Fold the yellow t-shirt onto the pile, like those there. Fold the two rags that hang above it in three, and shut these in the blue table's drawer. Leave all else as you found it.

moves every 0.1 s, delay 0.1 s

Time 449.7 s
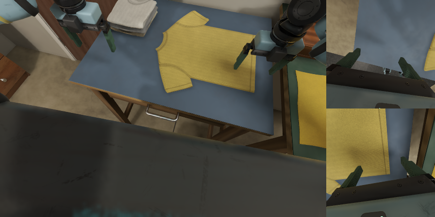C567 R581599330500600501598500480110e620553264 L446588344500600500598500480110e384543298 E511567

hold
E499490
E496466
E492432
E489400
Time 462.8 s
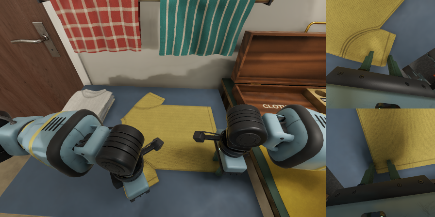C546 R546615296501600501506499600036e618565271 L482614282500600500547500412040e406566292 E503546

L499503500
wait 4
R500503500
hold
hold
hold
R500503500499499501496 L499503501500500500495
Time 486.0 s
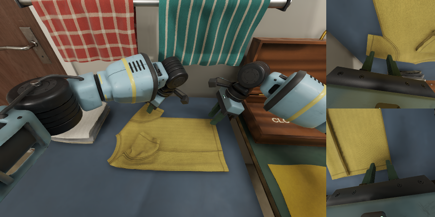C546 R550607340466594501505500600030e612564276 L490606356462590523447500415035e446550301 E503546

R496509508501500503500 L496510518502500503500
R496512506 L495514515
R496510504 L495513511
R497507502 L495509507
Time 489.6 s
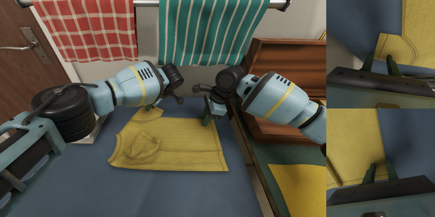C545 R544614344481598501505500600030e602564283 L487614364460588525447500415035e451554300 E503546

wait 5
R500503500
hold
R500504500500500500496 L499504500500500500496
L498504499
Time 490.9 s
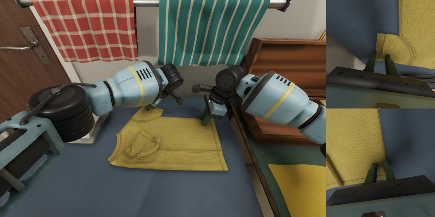C546 R544614343480598500505501600018e602564282 L486614364460588525447500415021e449554301 E503546

R500504498500500500495 L498504498500499500495
R500504498 L498504497
R500504498500500500497 L498504497499500500494
R500504497 L498504498
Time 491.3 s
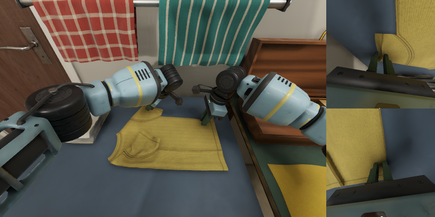C546 R544614342480598501505500600011e603564282 L486614363460588525447501415011e448554301 E503546

R500504498500500500497 L498505498499500500497
R500504498 L497504497
R500504498
R500504497 L498504498
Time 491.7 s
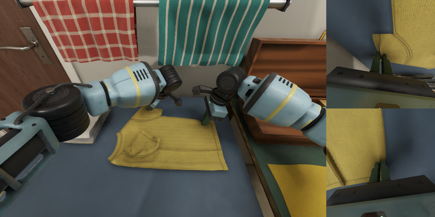C545 R544614341480598501505500600006e604565282 L485614362461588525447501415007e446555301 E503546

R500504497499500500500 L498504497
R500504498499500500495
L498505499
hold
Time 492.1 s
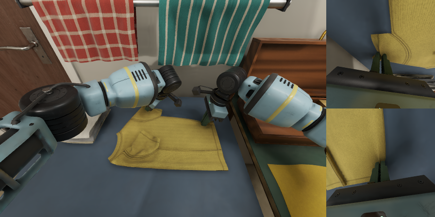C545 R544614341480598501505500600003e604565281 L485614361461588525447501415007e445555301 E503546

L499504500
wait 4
R500503499501500499500 L499501499501499499500
R500501499502500499500 L499497498502497497500
R500499498503500499500 L498491497503495495495
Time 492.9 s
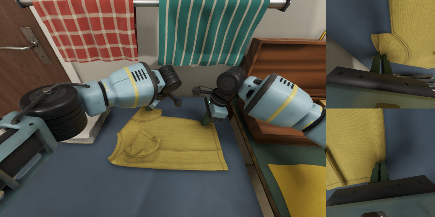C546 R544614340481598502505499600003e605565281 L485614361461589526448502414006e444554301 E503546

R500497497505501498500 L499486495504493494500
R500494496506501498500 L500483492504492492500
R499493496506500498500 L500483489505491491500
R500493495506501498500 L499484486505491491500
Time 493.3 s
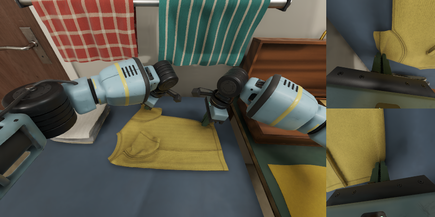C546 R544612339484598510506491599003e607564279 L484607358468591527459513410003e435552301 E503546

R500493493506501497500 L499485483505491491500
R500494492506500497500 L499487481505491492500
R499495492506500498500 L499490479505492492500
R499496492506501498500 L499492479504493492500
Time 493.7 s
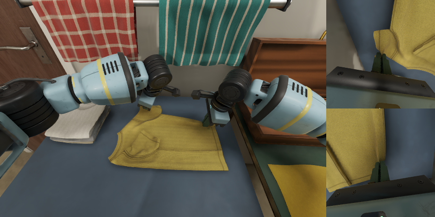C546 R544609336488597519506482598003e611563277 L484601350476592531474525407003e425552301 E503546

R500496492506501498500 L499492479504493493500
R500497492505501498500 L499494478504492493500e485501497
R500498491505500498500 L499496477504492493500e484502496
R499499491505500498500 L499499477504493493500e484506495
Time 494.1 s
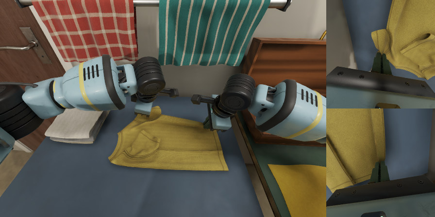C546 R543608332491596528507473596003e613563276 L483597340484592535488534407003e417553299 E503546

R499499491505501498500 L499501477505493492500e486508495
R500500491505501498500 L499502477505492492500
R500500491506500498500 L499502477504492493500
R500501491506500498500 L499504478504492493500
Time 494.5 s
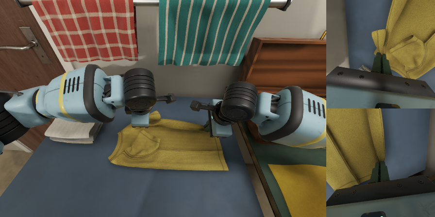C546 R543607328494593536506465593003e615563274 L483598330490591541503541409003e411557297 E503546

R500502491506501497500 L499506478505492492500
R500503492506501497500 L499509479505492491500
R499504492506501498500 L499512480505491491500
R500505494507501498500 L499514484505491491500
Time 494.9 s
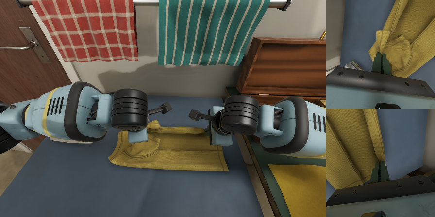C546 R543608324498590544506456590003e616565273 L482601320496588547520546414003e407563294 E503546

R500506495507501497500 L499515488506491491500
R500506496506500497500 L499515491505491492500
R499505497506500498500 L500515493504493493500
R500504499504501499500e500500500 L500512496504495494500
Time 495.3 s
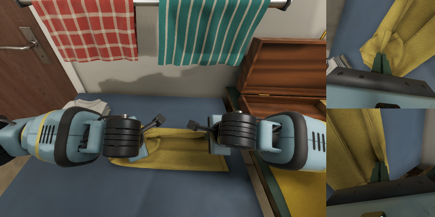C546 R543610322502585553505447585003e616567272 L482607315501585553537549421003e404571290 E503546

R500503500503500499500 L500509498503496496500
hold
hold
hold
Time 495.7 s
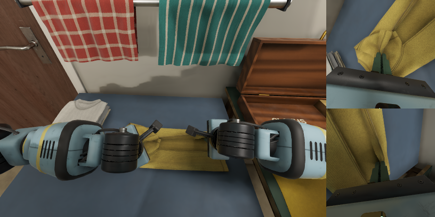C546 R543611322503583556504444583003e616567272 L482610314503583556543550425003e404573289 E503546

hold
L500500497
L501500494
L502501492
L502501492e503499502
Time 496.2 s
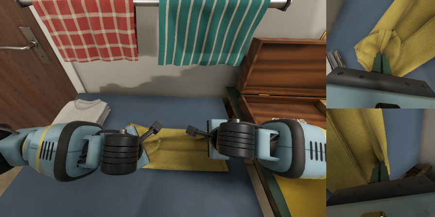C546 R543611322503583556504444583003e616567272 L482610312503583556543550425003e404574289 E503546

L502500493
L502500493
hold
hold
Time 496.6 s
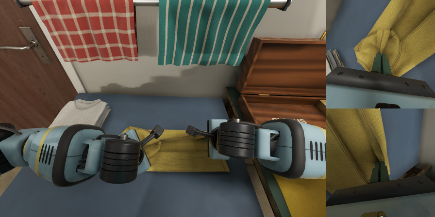C546 R543611322503583556504444583003e616567272 L483610309503583556543550425003e405573289 E503546

L500500500
hold
R500500499500500500510 L500500499500500500510
R500500498500500500504 L501500499500500500504
R500500497 L502499498500500500503
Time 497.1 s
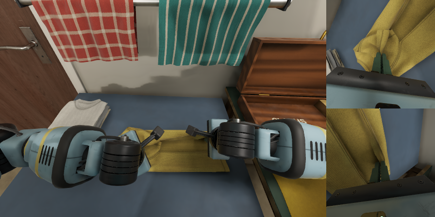C546 R543611322503583556504444583007e616567272 L483610309503583556543550425011e406573289 E503546

R500499496 L502498496
R500499495500501500513 L502498495500500500508
R500498494 L502499494
R499498493500500500519 L503499494500500500507
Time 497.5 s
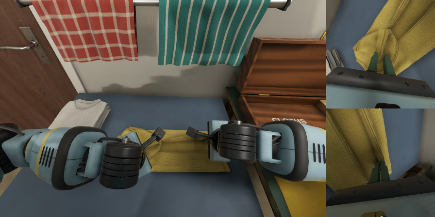C546 R543611320504583556505444583012e616567272 L484610307503583556543550425017e407574290 E503546

R499499494 L503498494
R500499494500500500503 L503498495500500500504
R500499495 L502499496
R500499497 L501499497
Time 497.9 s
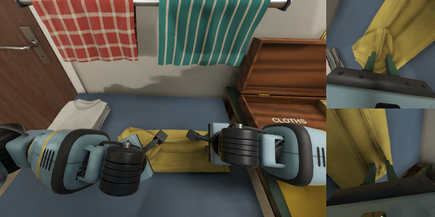C546 R543610317503583556505444582027e616568271 L485609305503583556543550425028e409574290 E503546

hold
R500500499
L500500500
hold
hold
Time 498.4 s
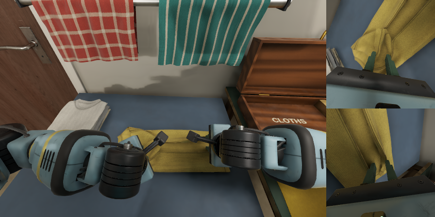C546 R543610316503583556505444582027e616568271 L485609304503583556543550425028e409575290 E503546

R499498501498500500500 L501499502498500500500
R499497502496500500500 L502497504496500500497
R499496504494500500500 L502496507494500500500e500492503
R499495505492500500497 L502496510492499500500e499487505
